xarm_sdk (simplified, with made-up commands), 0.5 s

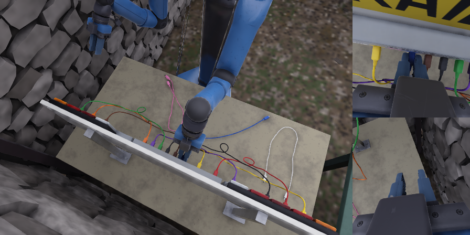R 466 -301 296, 67 0 -74, 0 -100 0, 26. L 623 290 270, 49 9 -87, 18 -98 0, 11. Base. Camera 742 393 1042, -27 -26 -93, -59 81 -5
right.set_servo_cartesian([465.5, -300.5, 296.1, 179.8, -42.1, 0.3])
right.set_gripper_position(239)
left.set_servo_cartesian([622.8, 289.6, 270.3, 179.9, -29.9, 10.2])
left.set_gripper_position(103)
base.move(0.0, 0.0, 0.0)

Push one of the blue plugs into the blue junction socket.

right.set_servo_cartesian([465.7, -300.7, 295.9, 179.8, -42.1, 0.3])
left.set_servo_cartesian([625.7, 289.6, 269.9, 179.8, -30.1, 10.3])
left.set_gripper_position(239)
base.move(-0.3, -0.1, 0.0)
